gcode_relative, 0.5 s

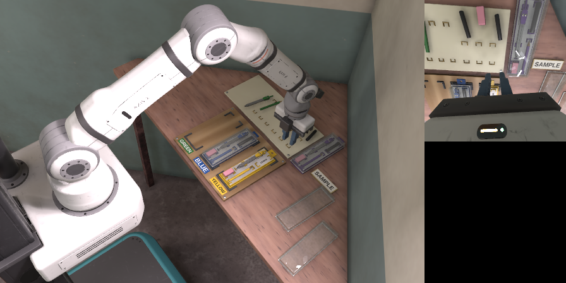R 650 -140 69, -1 0 -100, 11 -99 0, 19. Base. Camera -39 -668 1151, 36 49 -80, 80 -60 0

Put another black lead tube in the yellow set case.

G91 G1 X85.8 Y-4.3 Z-16.1 A0.2 B-0.1 C4.2 S18.9
